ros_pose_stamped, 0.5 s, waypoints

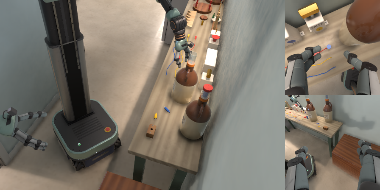R 503 -341 279, 33 81 -49, 93 -36 4, 126, tips 0 -75 146, 12 74 147, -12 74 147. L 386 513 156, 38 7 -92, 16 -99 -1, 59, tips 0 38 146, 12 -37 146, -12 -38 147. Base. Camera 1096 -391 1028, -52 45 -73, 59 81 8
right_pose: {position: {x: 0.5026, y: -0.3408, z: 0.2785}, orientation: {x: -0.706, y: -0.495, z: -0.426, w: 0.274}}
right_gripper: {position: 0.1261}
right_thumb: {thumb_x: 0.0000, thumb_y: -0.0749, thumb_z: 0.1456}
right_index: {index_x: 0.0115, index_y: 0.0736, index_z: 0.1467}
right_middle: {middle_x: -0.0115, middle_y: 0.0736, middle_z: 0.1467}
left_pose: {position: {x: 0.3864, y: 0.5134, z: 0.1558}, orientation: {x: -0.977, y: -0.076, z: -0.196, w: 0.022}}
left_gripper: {position: 0.0585}
left_thumb: {thumb_x: 0.0000, thumb_y: 0.0383, thumb_z: 0.1456}
left_index: {index_x: 0.0115, index_y: -0.0369, index_z: 0.1462}
left_middle: {middle_x: -0.0115, middle_y: -0.0378, middle_z: 0.1469}
base: {forward: 0.0000, left: 0.0000, turn_left: 0.000}

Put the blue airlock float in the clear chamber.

right_pose: {position: {x: 0.5024, y: -0.3411, z: 0.2783}, orientation: {x: -0.705, y: -0.495, z: -0.427, w: 0.274}}
left_pose: {position: {x: 0.3952, y: 0.5328, z: 0.1076}, orientation: {x: -0.991, y: -0.050, z: -0.123, w: 0.006}}
left_gripper: {position: 0.0587}
left_thumb: {thumb_x: 0.0000, thumb_y: 0.0382, thumb_z: 0.1457}
left_index: {index_x: 0.0115, index_y: -0.0376, index_z: 0.1462}
left_middle: {middle_x: -0.0115, middle_y: -0.0377, middle_z: 0.1469}
base: {forward: 0.0000, left: 0.0002, turn_left: 0.000}
